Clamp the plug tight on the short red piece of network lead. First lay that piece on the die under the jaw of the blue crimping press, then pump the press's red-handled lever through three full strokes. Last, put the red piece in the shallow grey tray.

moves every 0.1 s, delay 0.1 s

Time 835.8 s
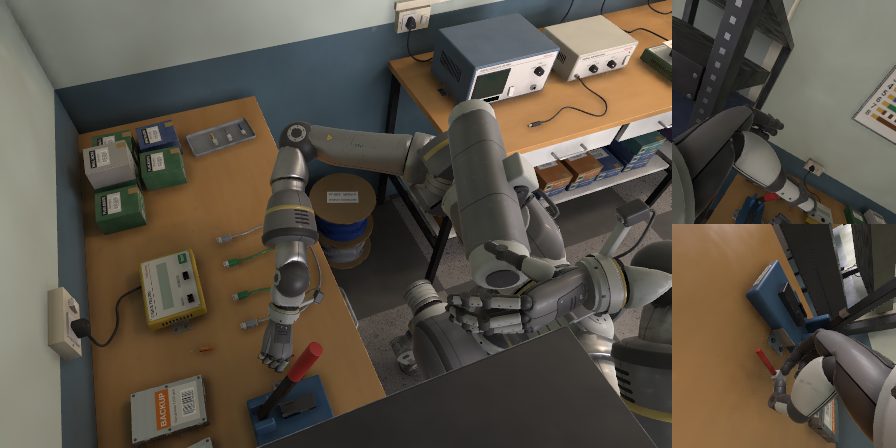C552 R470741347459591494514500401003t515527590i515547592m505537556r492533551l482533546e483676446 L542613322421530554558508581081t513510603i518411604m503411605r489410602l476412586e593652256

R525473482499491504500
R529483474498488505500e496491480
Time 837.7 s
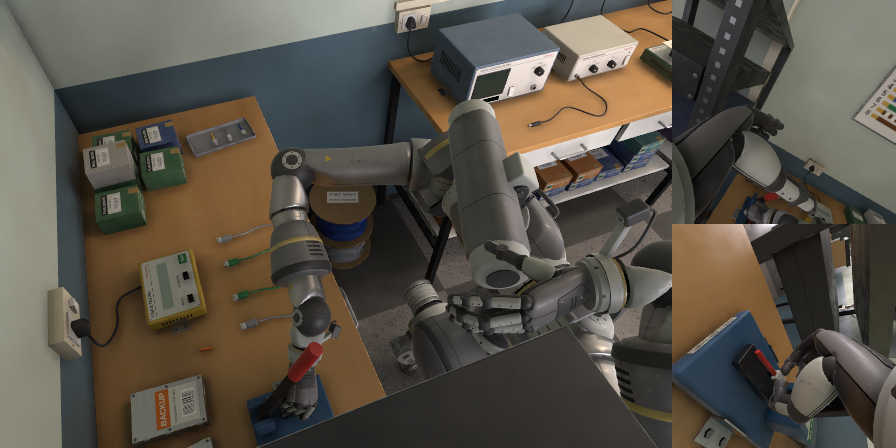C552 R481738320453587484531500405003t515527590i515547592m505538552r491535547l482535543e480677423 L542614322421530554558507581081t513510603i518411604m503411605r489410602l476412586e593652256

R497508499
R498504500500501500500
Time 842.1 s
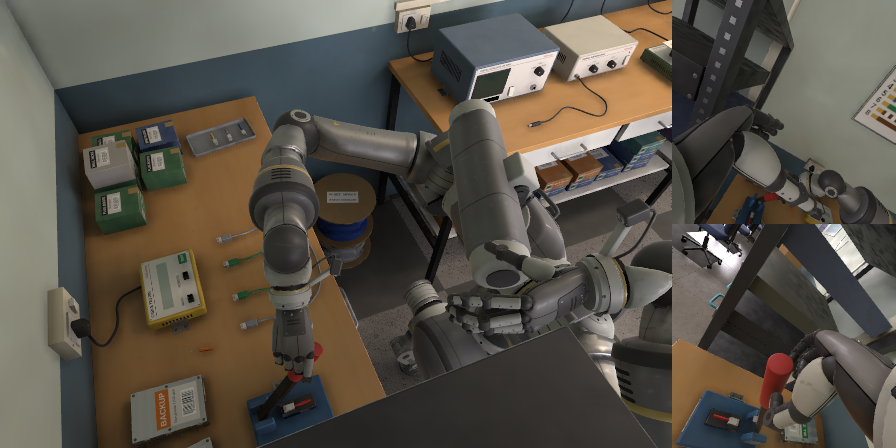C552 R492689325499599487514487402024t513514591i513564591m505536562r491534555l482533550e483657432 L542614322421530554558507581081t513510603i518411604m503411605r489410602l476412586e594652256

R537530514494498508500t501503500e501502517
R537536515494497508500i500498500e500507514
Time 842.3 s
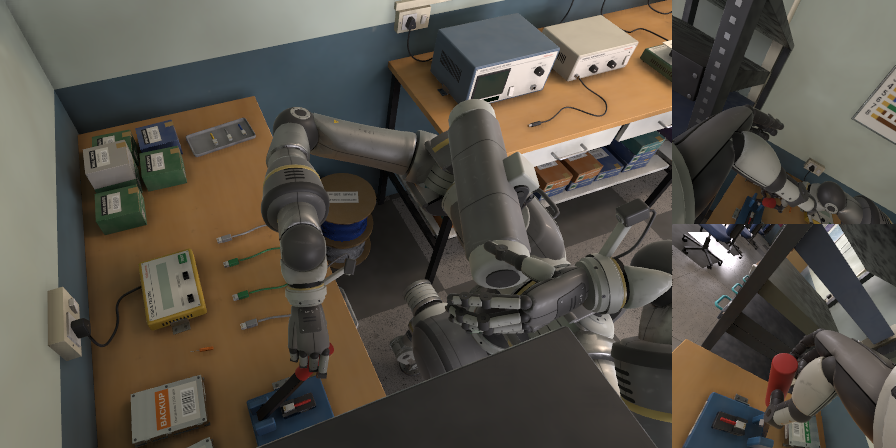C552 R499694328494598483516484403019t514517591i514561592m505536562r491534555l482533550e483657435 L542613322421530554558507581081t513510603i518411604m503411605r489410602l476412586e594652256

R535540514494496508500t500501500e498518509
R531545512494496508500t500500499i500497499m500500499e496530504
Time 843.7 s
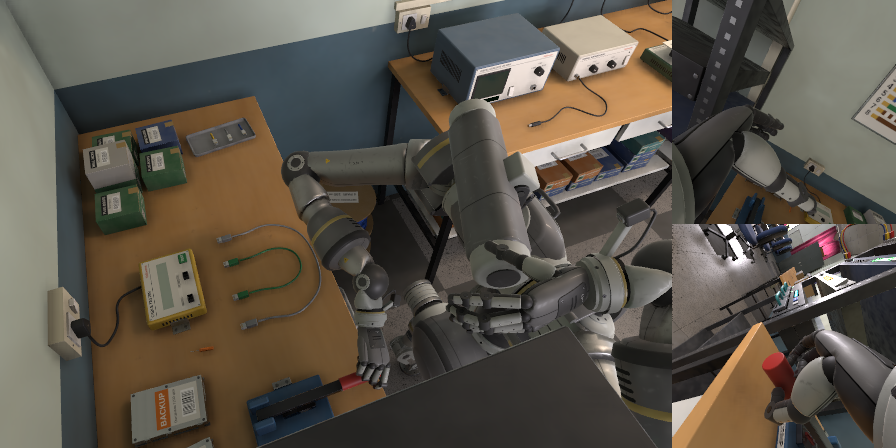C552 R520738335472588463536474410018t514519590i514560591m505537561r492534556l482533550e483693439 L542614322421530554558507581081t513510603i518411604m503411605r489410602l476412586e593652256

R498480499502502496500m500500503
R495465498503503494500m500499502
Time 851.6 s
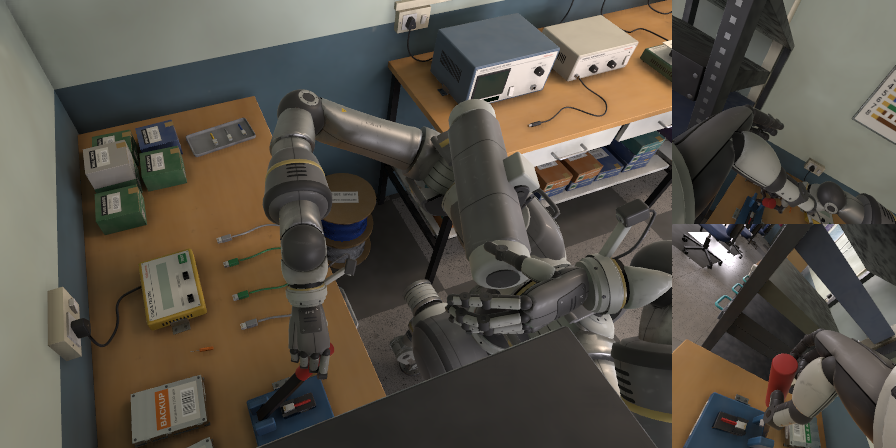C552 R492689325499599487514487402025t513514590i513565591m506537563r492534556l482533550e485648431 L542614322421530554558507581081t513510603i518411604m503411605r489410602l476412586e594652256

R492496497
Rm499500500
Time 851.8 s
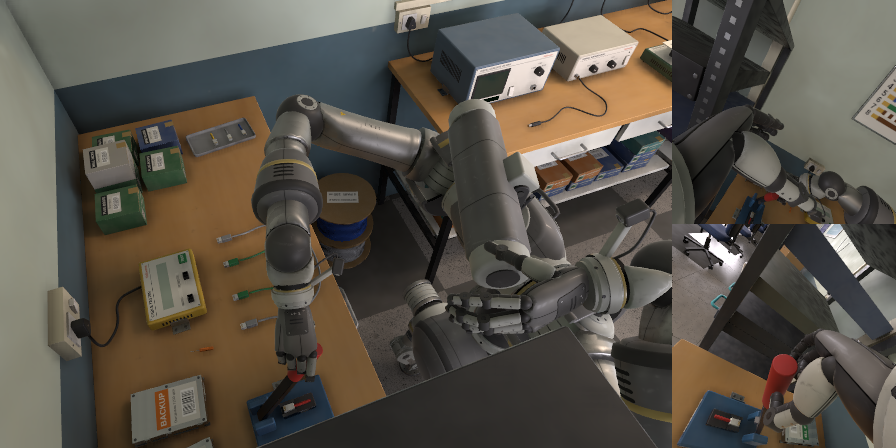C552 R490687324501599489513489401025t513513590i513565591m506536562r492534556l482533550e485648429 L542613322421530554558507581081t513510603i518411604m503411605r489410602l476412586e594652256

R500500500500500500500
hold
R500498500
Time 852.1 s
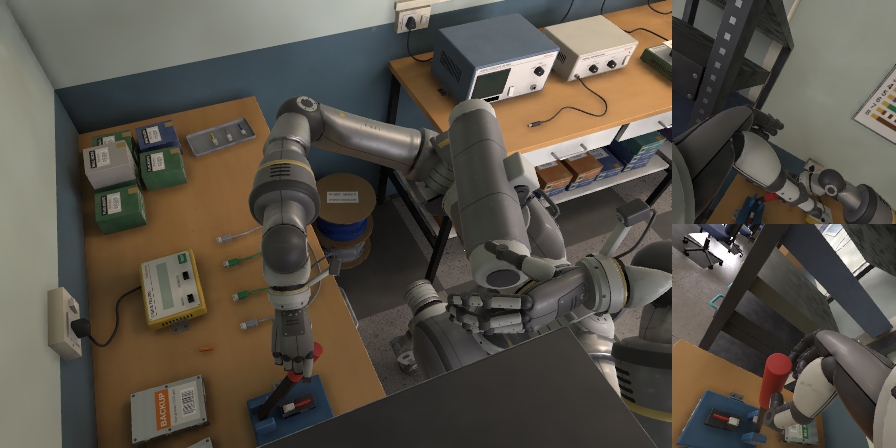C552 R490687324501599489513489401025t513513590i513566591m505536562r492534556l482533550e485648429 L542613322421530554558508581081t513510603i518411604m503411605r489410602l476412586e594652256

R503491501
R508482504
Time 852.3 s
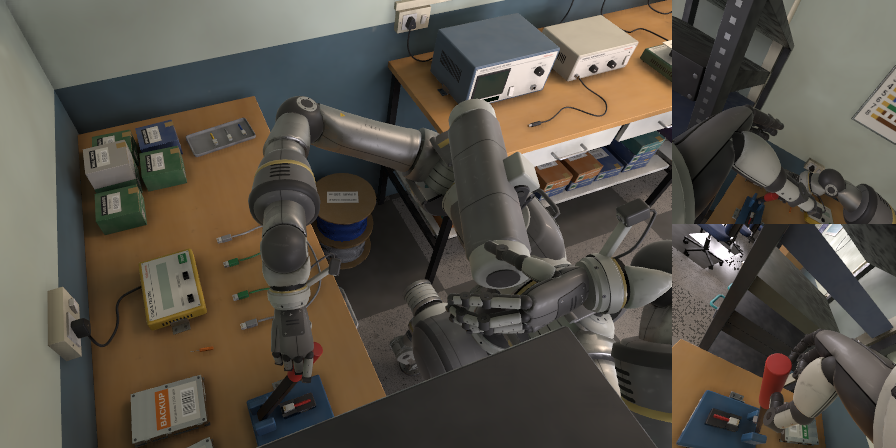C552 R490686324501599489513489401025t513513590i513566591m505536562r492534556l482533550e485648430 L542614322421530554558507581081t513510603i518411604m503411605r489410602l476412586e594652256

R516474509e507483509
R523472514i500498500e509480513
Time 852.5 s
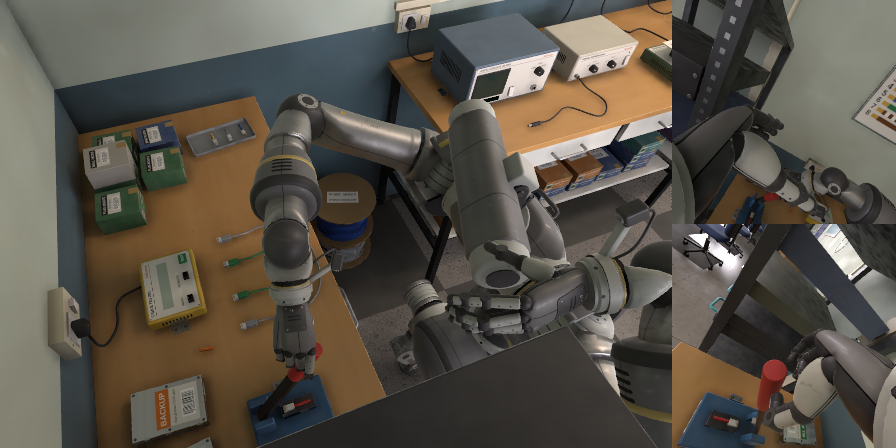C552 R492681325501599489513489401025t513513590i513566591m505536562r492534556l482533550e487644431 L542613322421530554558507581081t513510603i518411604m503411605r489410602l476412586e593652256

R529487520501499500500i500499500e508486519
R532507524502497501500t500502500i500496499m500500499r500500499l500500499e505495521
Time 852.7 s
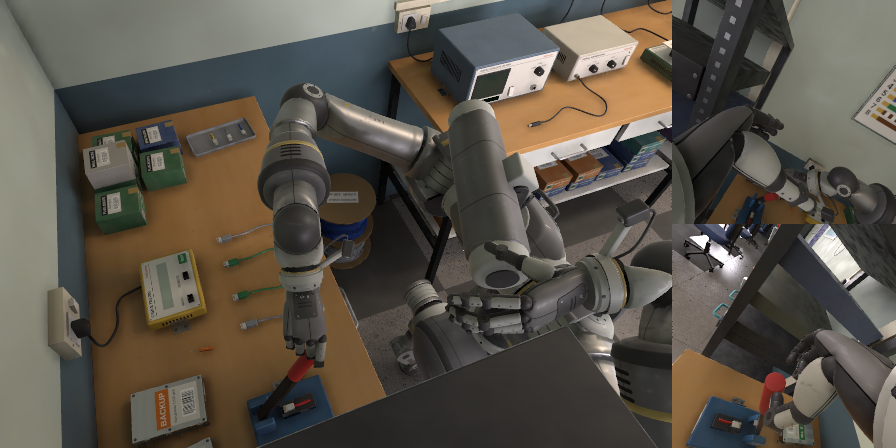C552 R498676329501599489513489402025t513513590i513565591m505536562r492534556l482533550e489641435 L542613322421530554558507581081t513510603i518411604m503411605r489410602l476412586e593652256

R524529520502495501500i500498500m500501500r500500499l501500500e500505514
R514543512503494501500t501503500i501495500r500501500l501500500
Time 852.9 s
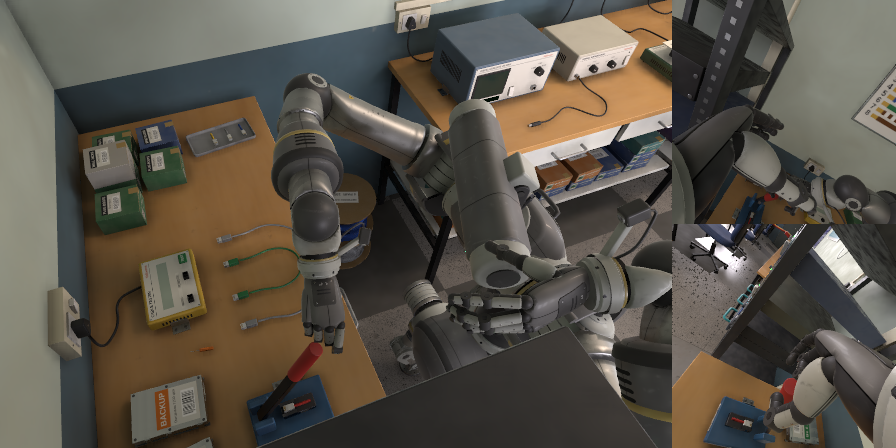C552 R505679334500600491516491402023t513514590i514563591m505536562r492534555l482533550e489641439 L543613322421530554558508581081t513510603i518411604m503411605r489410602l476412586e594652256

R503551504503494501500t501503501i500496501r500500501l500500501
R496551498503495501500t501503500i501495500e490521491
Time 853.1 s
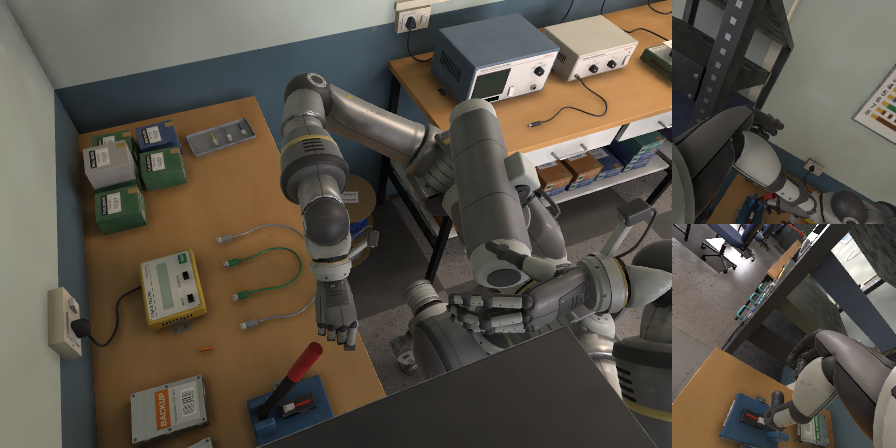C552 R506690336499600493521493402021t513516590i514561591m505537562r492534555l483533550e487646438 L542614322421530554558507581081t513510603i518411604m503411605r489410602l476412586e593652256

R492550494503495501500t500503500i500496500e491521486
R488549490502496501500t501504500i501495500e491524484
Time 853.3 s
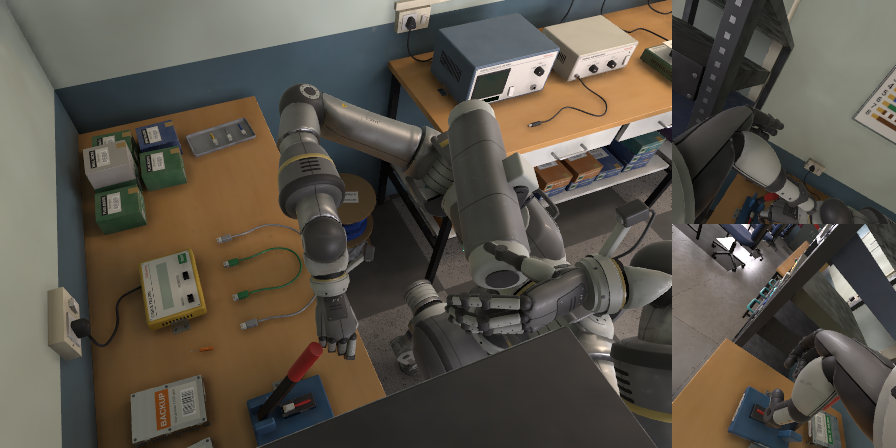C552 R505701336499600495525495403018t514518590i514558592m505537562r492534556l482533550e485650436 L542613322421530554558507581081t513510603i518411604m503411605r489410602l476412586e593652256

R485549488502496501500e491527482
R483548488502496501500t500503500i500496500e492528482
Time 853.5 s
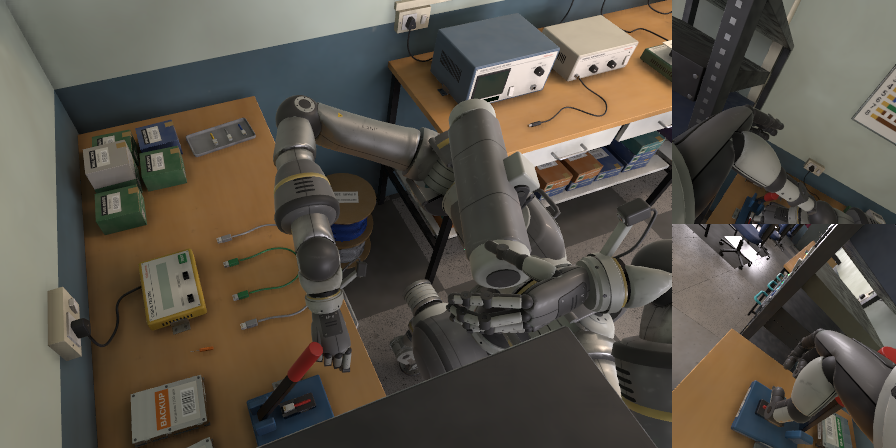C552 R502712333498600497528497404014t514520590i515555592m505537562r492534556l482533550e483656432 L543613322421530554558508581081t513510603i518411604m503411605r489410602l476412586e594652256

R482545487501497501500t500503500e494527482
R481540487501498501500t500503500
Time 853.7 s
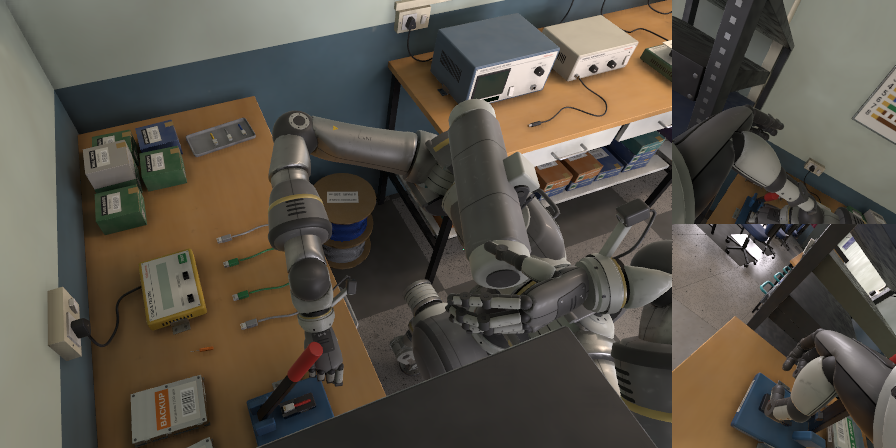C552 R498722331498600498531499405011t514522591i515553592m505537562r492534556l482533550e481662428 L542614322421530554558507581081t513510603i518411604m503411605r489410602l476412586e594652256

R480535487501498501500t500504500i500499500
R480531487t500500499
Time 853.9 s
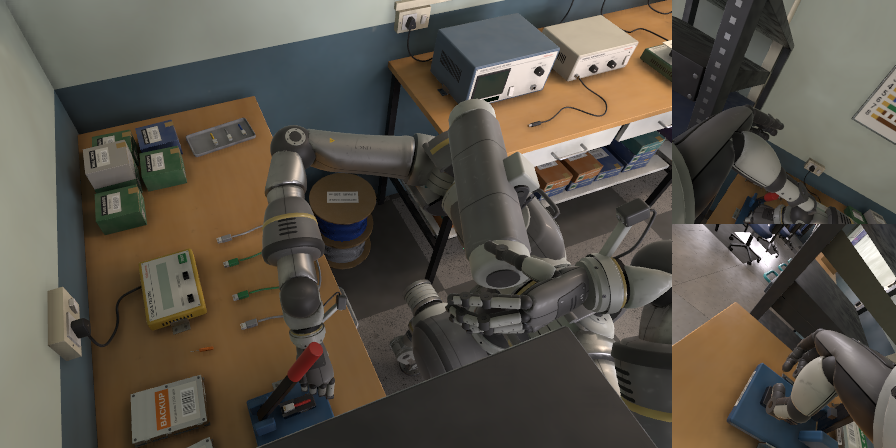C552 R494730328497600499532500405009t514524591i515553592m505537562r492534556l482533550e481669424 L542613322421530554558508581081t513510603i518411604m503411605r489410602l476412586e594652256

R482525489t500502499i500496499m500500499r500500499l500500499
R486519492t501500500i500499500m501500500
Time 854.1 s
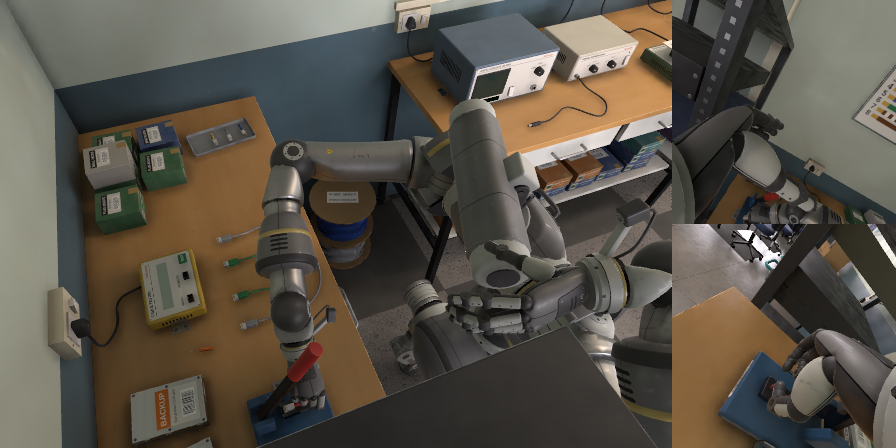C552 R490737325497600499533500406008t514524590i515553592m505537562r492534556l482533550e481674421 L542614322421530554558507581081t513510603i518411604m503411605r489410602l476412586e594652256

R492513496t500499501
R497509498t500502500i500498499e500503497
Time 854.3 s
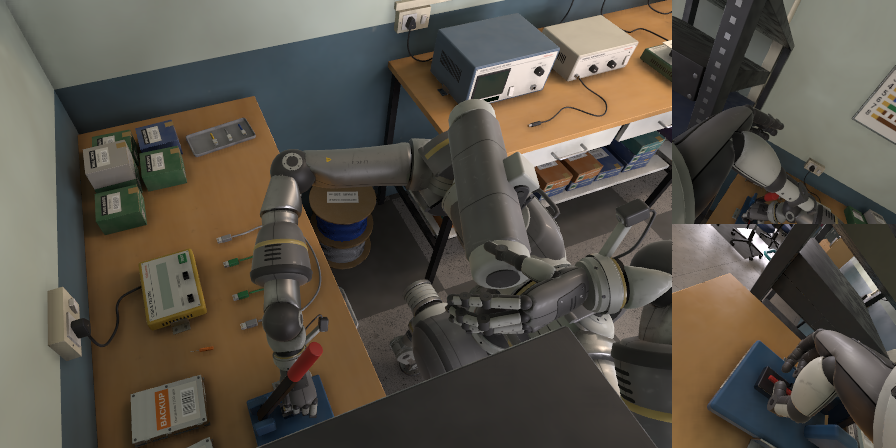C552 R487741323497600499533500405007t515525590i515551592m505537562r492534555l482533550e481676420 L542613322421530554558507581081t513510603i518411604m503411605r489410602l476412586e594652256

R498505500t500502500i500501500m500500501
R499502500
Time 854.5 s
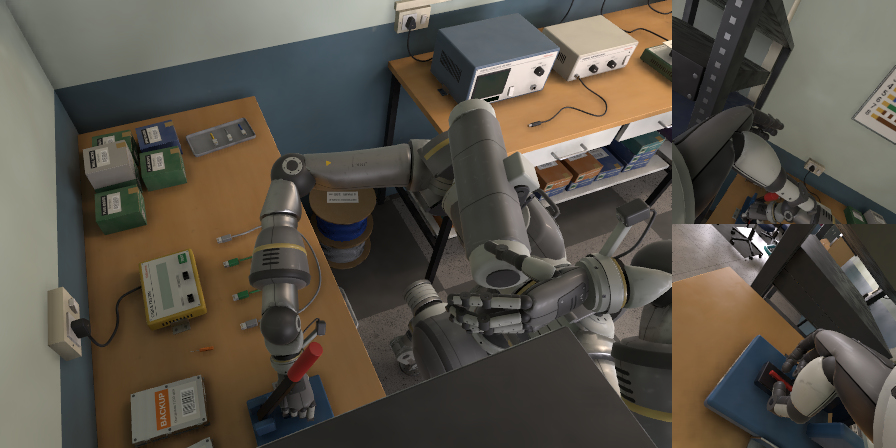C552 R487742323497600499533500406006t515525590i515551591m506537562r492534555l482533550e481676419 L542614322421530554558507581081t513510603i518411604m503411605r489410602l476412586e593652256

hold
hold
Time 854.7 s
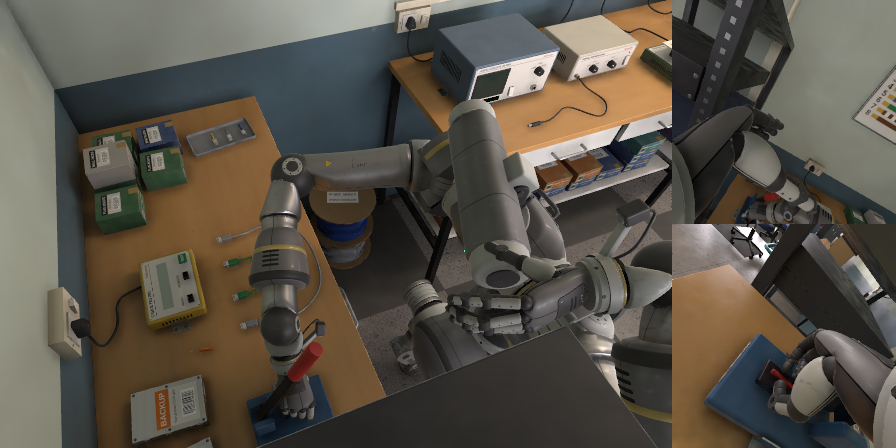C552 R487743323497600499533500405006t515527590i515552592m506537563r492534555l482533550e481676419 L542613322421530554558507581081t513510603i518411604m503411605r489410602l476412586e593652256

R500501500
R500502499
hold
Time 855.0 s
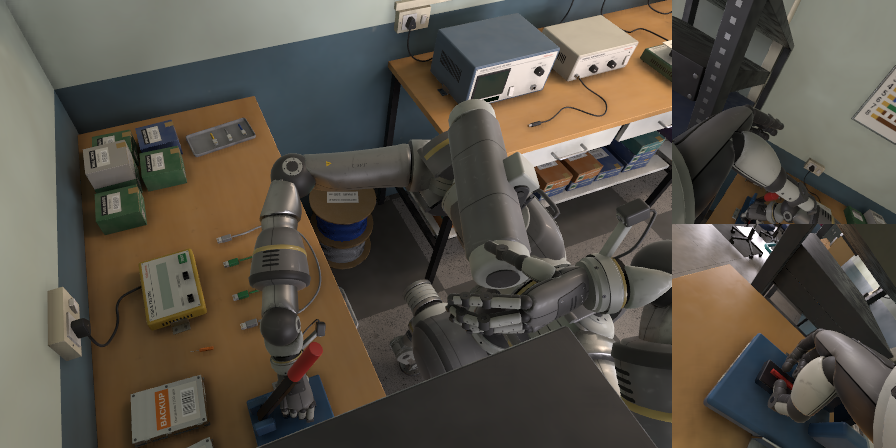C552 R487743323497600499533500405005t515527590i515552591m506537563r492534555l482533550e481677419 L542613322421530554558507581081t513510603i518411604m503411605r489410602l476412586e593652256

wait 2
Rt500502500i500497501
Rt500504500i500496501
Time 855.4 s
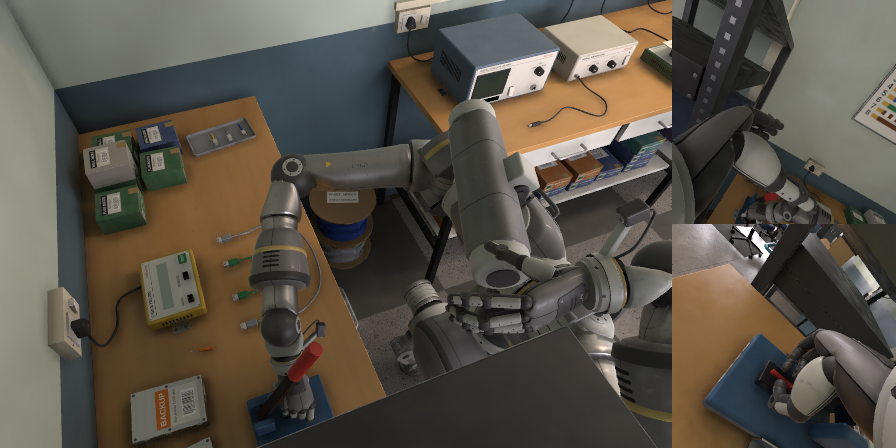C552 R487743323497600499533500405005t515527590i515551591m506537563r492534555l482533550e481677419 L542613322421530554558507581081t513510603i518411604m503411605r489410602l476412586e593652256

hold
Rt500503500i501495500
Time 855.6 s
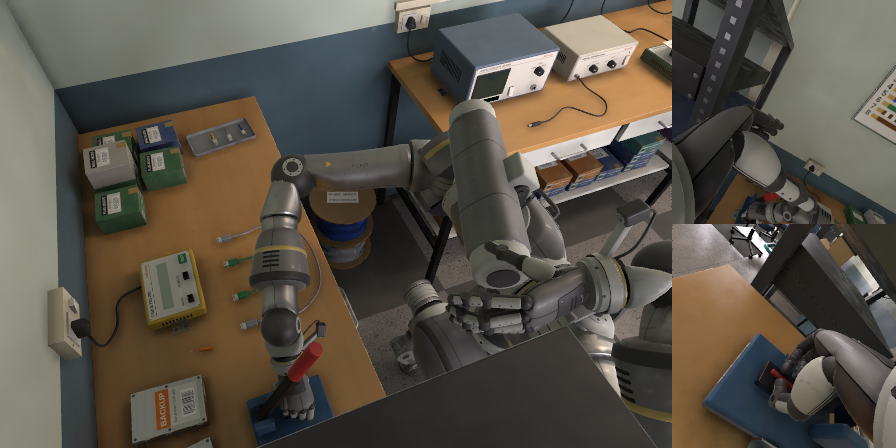C552 R487743323497600499533500405000t515530590i515548591m506537563r492534555l482533550e481677419 L542614322421530554558507581081t513510603i518411604m503411605r489410602l476412586e593652256

Rt500503500i501495500
Rt500503500
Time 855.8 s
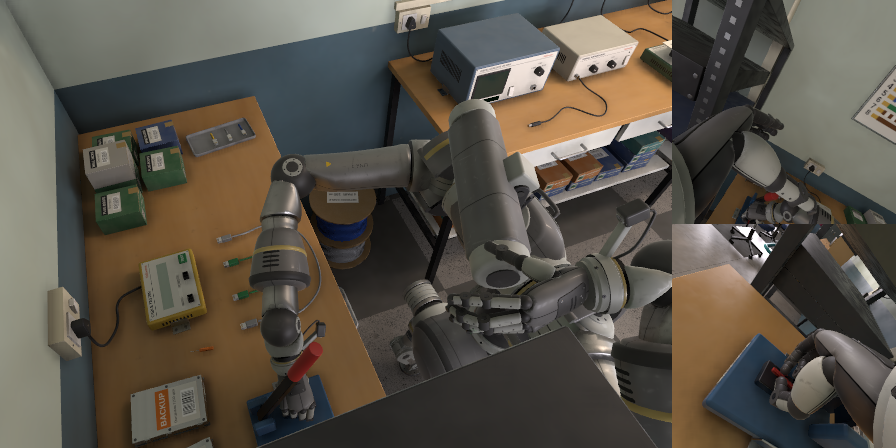C552 R487743323497600499533500405000t515531591i516546591m506537563r492534555l482533550e481677419 L542614322421530554558507581081t513510603i518411604m503411605r489410602l476412586e593652256

Rt500500499i500500499
Rt500503497i500498498m500500498r500500499l501500499
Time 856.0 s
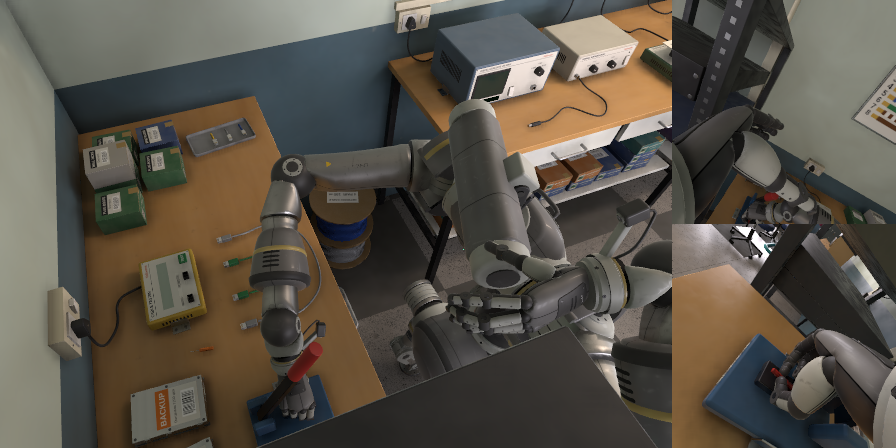C552 R487743323497600499533500405000t515531591i516545592m506537563r492534555l482533550e481677419 L542613322421530554558507581081t513510603i518411604m503411605r489410602l476412586e593652256

R500500501m500500497r500500498l501500498
R501495501i500497499r500500497
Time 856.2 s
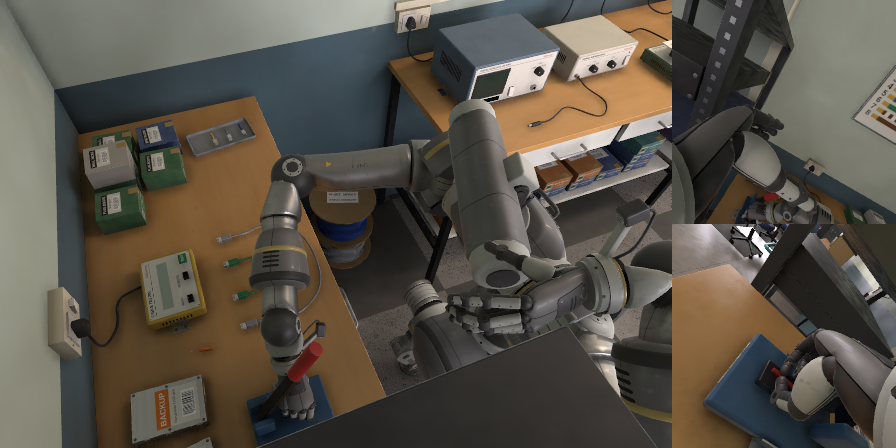C552 R487743323497600499533500405000t515531589i516545591m506537561r492534554l482533549e481677419 L542614322421530554558507581081t513510603i518411604m503411605r489410602l476412586e593652256

R502492501t501504499i501496499m500500497l500500498
R504491501i501495498r500500498l500500498
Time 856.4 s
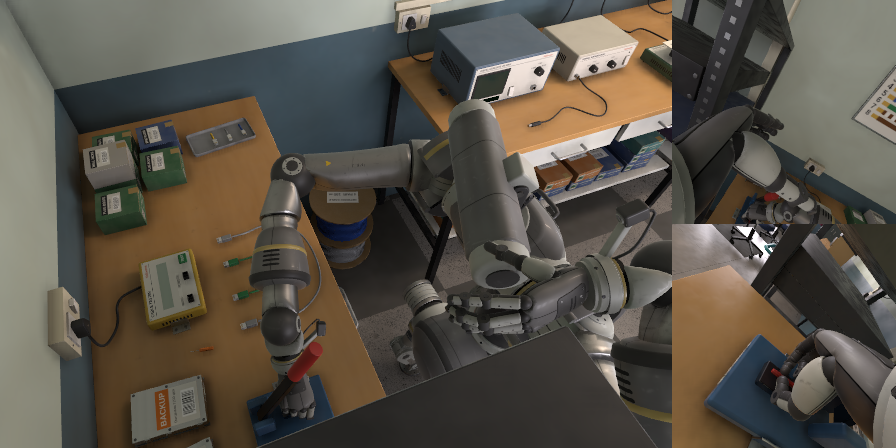C552 R487741323497600499533500405000t514531589i516545591m506537560r492534552l482533547e481676420 L542613322421530554558507581081t513510603i518411604m503411605r489410602l476412586e593652256

R504493501t501505498i501494497m500500497r500500498
Rt501506497i501494496r500500498l500501498
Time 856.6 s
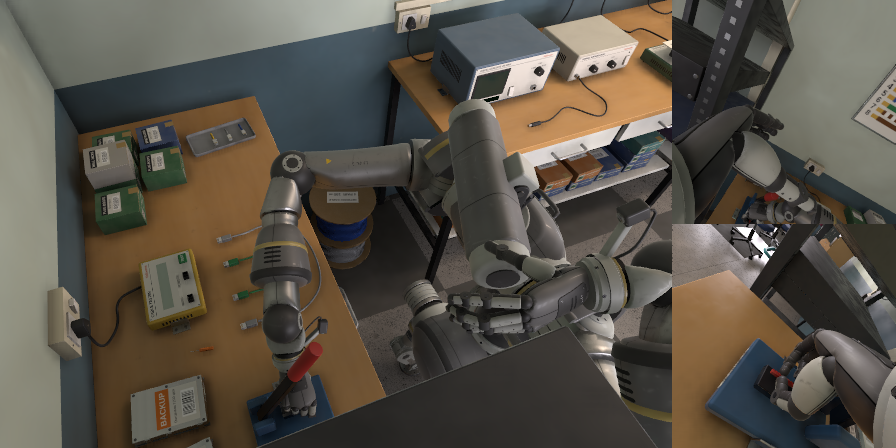C552 R488739324497600499533500405000t515531590i516545591m506537558r492533551l482533546e481674420 L542613322421530554558508581081t513510603i518411604m503411605r489410602l476412586e593652256

Rm500500497r500500498
Rr500500498l500501498
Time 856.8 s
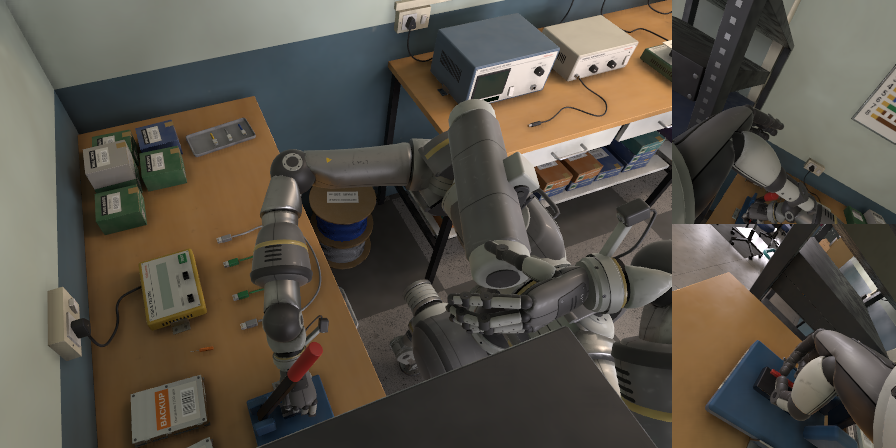C552 R488739324497600499533500405000t515531590i516545591m506537556r492533550l482534545e481674420 L542613322421530554558507581081t513510603i518411604m503411605r489410602l476412586e593652256

Rm500500498r500501498
R501499505m500500498l500501498
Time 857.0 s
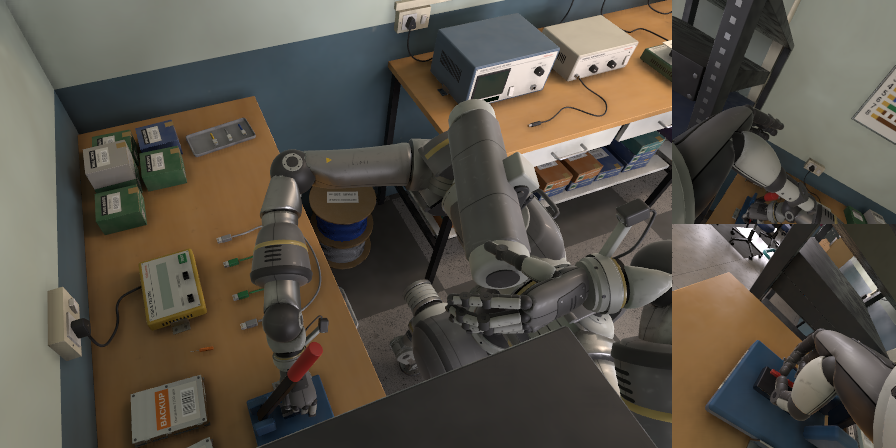C552 R488739324497600499533500405000t515531590i516545591m506537555r492534549l482534544e481674420 L542613322421530554558507581081t513510603i518411604m503411605r489410602l476412586e593652256

R503497513
R504493525e500489524
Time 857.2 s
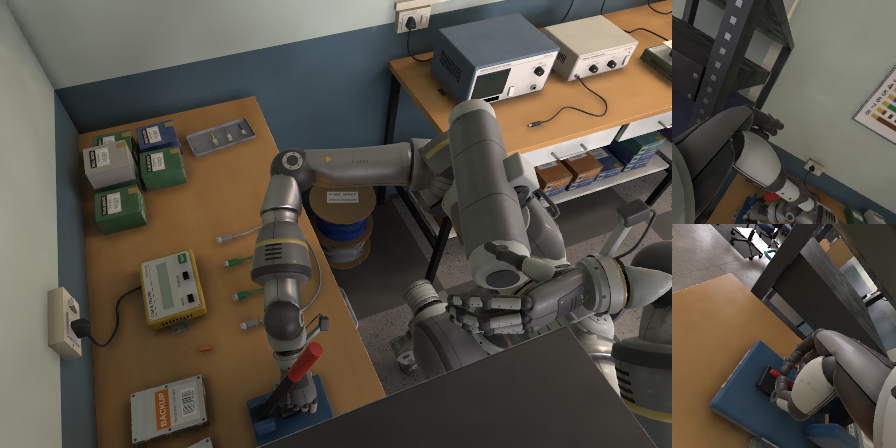C552 R489739326497600499533500405000t515531590i516545591m506537554r492534548l482535543e480674423 L542614322421530554558507581081t513510603i518411604m503411605r489410602l476412586e593652256

R505490536500501500500m500501499r500501499
R502490545499504501500
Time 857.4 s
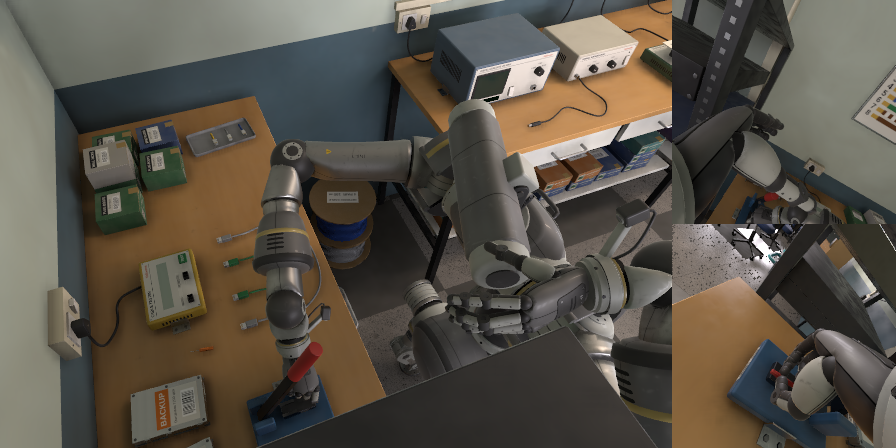C552 R490736334497600499532500405000t515531590i516545591m506537553r492535548l482535543e481671430 L542613322421530554558507581081t513510603i518411604m503411605r489410602l476412586e594652256

R495492551498508503500
R487494552498512504500e513488556
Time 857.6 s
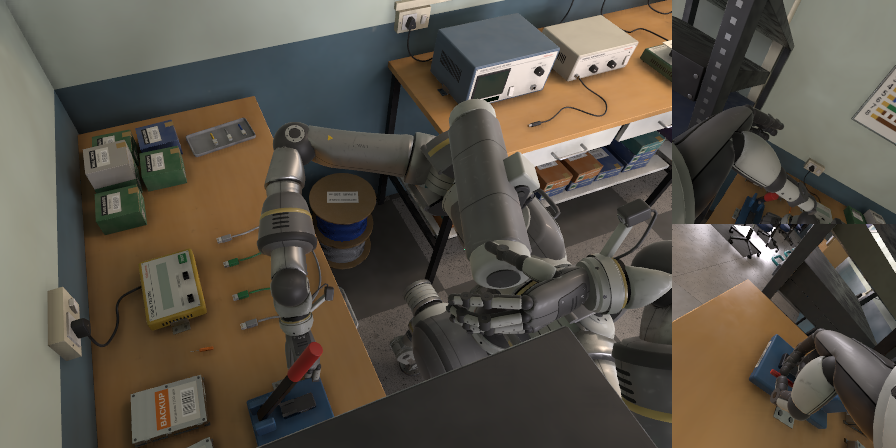C552 R489735345494600497526499404000t515531590i516545591m506538553r492535547l482535543e482669442 L542614322421530554558507581081t513510603i518411604m503411605r489410602l476412586e594652256

R481496551497516504500e517491555
R478497550496518505500e521498555
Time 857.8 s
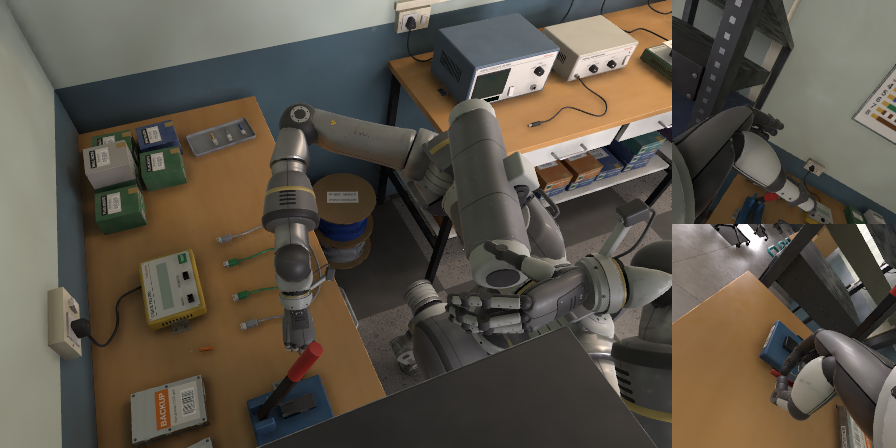C552 R484734356491599496515497401000t515531590i516545591m506538553r492535547l482535543e486666455 L542613322421530554558508581081t513510603i518411604m503411605r489410602l476412586e594652256

R477499551497518505500e524505553
R476498550497518505500e528508551
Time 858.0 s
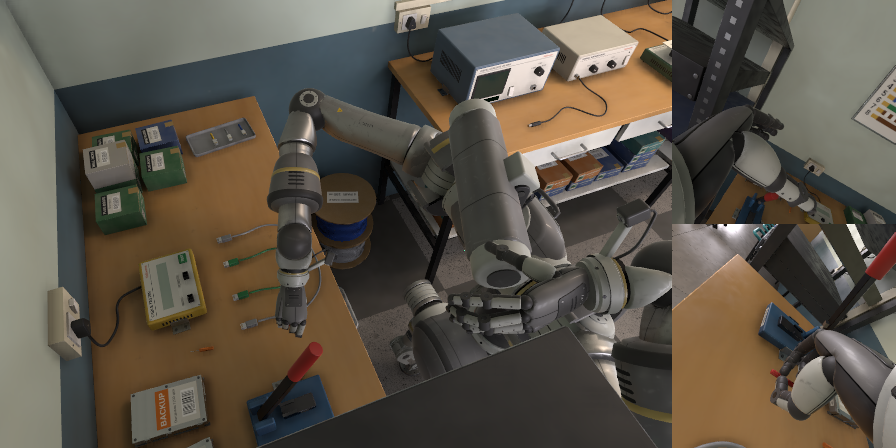C552 R479733367486599494501495400000t515531590i516545591m506538553r492535547l482535543e491667467 L542614322421530554558507581081t513510603i518411604m503411605r489410602l476412586e594652256

R476498549496518506500e531510548
R477498549496519506500e534511544
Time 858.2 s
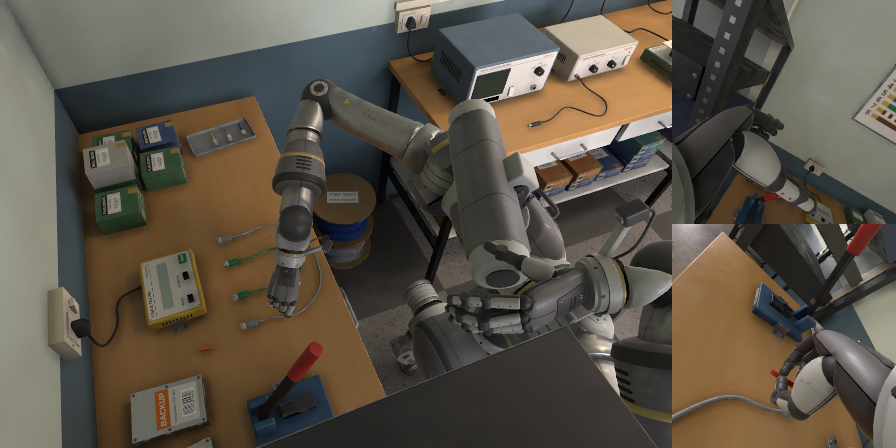C552 R474733378481598493488491401000t515531590i516545591m506538553r492535547l482535543e498670477 L542613322421530554558508581081t513510603i518411604m503411605r489410602l476412586e593652256

R476499550497519506500e535512539
R476498550497518506500e536511535
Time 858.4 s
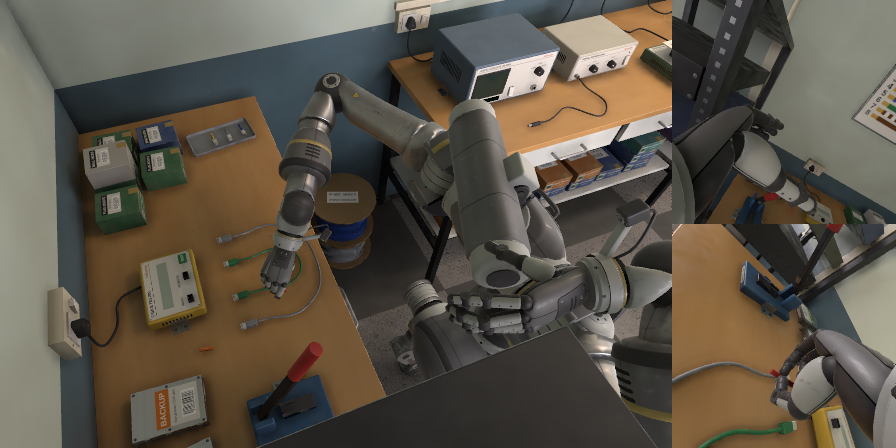C552 R468732389476597494474487404000t515531590i516545591m506538553r492535547l482535543e505672486 L542613322421530554558508581081t513510603i518411604m503411605r489410602l476412586e594652256

R476498550497518505500e535510530
R476498549496518505500
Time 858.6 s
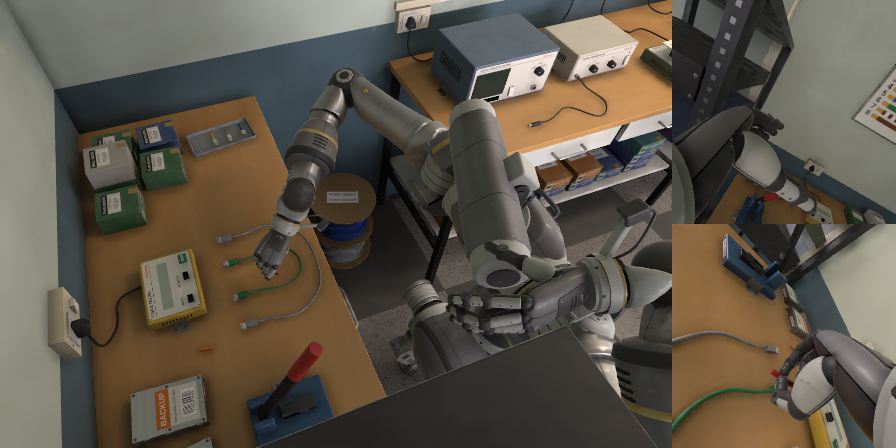C552 R463732400471596495461484409000t515531590i516545591m506538553r492535547l482535543e513674493 L542614322421530554558507581081t513510603i518411604m503411605r489410602l476412586e593652256

R476498549496518504500
R476499550497519503500
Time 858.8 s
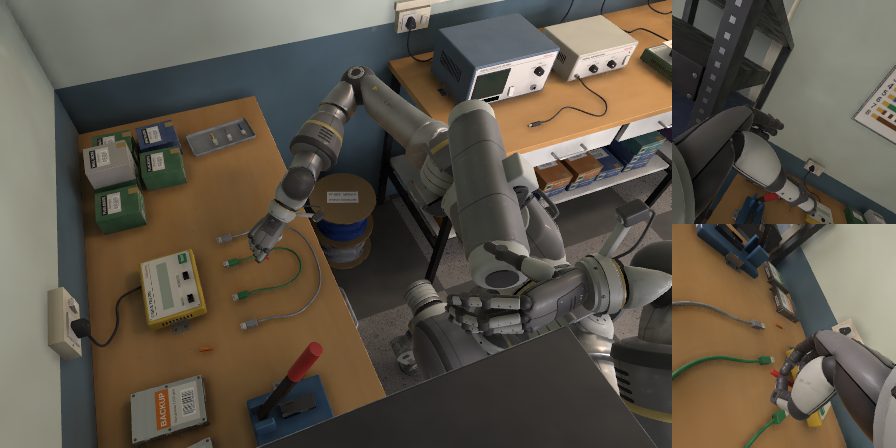C552 R457731411468595496450479416000t515531590i516545591m506538553r492535547l482535543e521677498 L542613322421530554558507581081t513510603i518411604m503411605r489410602l476412586e593652256

R476499550497519503500
R476499549497518502500
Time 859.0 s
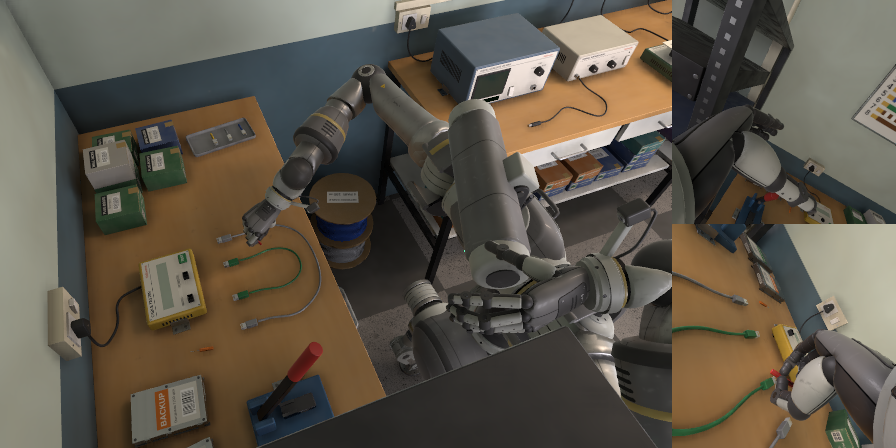C552 R452731422465594499439476425000t515531590i516545591m506538553r492535547l482535543e526678502 L542613322421530554558507581081t513510603i518411604m503411605r489410602l476412586e593652256

R476499549497518501500
R475498549496519501500
